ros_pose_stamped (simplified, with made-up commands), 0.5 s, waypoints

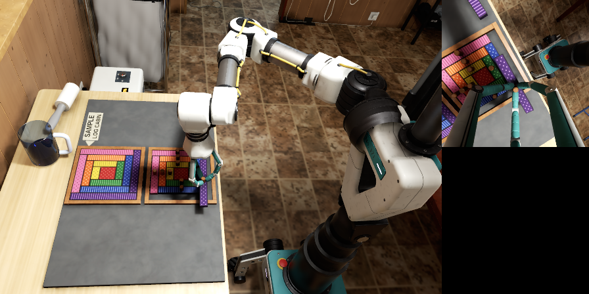R 443 -139 76, -14 1 -99, -50 86 8, 9, tips 0 -10 199, 9 6 200, -11 6 199. Base. Camera 530 456 953, -13 -63 -77, -99 7 11
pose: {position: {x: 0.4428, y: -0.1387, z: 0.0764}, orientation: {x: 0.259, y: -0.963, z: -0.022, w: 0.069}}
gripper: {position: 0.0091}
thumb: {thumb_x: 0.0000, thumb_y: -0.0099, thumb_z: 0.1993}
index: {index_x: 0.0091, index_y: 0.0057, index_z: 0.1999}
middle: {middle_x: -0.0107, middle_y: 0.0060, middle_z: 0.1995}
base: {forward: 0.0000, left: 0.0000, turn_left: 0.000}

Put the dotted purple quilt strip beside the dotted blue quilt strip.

pose: {position: {x: 0.4248, y: -0.2056, z: 0.0686}, orientation: {x: 0.258, y: -0.961, z: -0.026, w: 0.099}}
gripper: {position: 0.0000}
thumb: {thumb_x: 0.0000, thumb_y: -0.0056, thumb_z: 0.1979}
index: {index_x: 0.0027, index_y: 0.0014, index_z: 0.1971}
middle: {middle_x: -0.0049, middle_y: 0.0029, middle_z: 0.1968}
base: {forward: -0.0001, left: 0.0003, turn_left: 0.000}
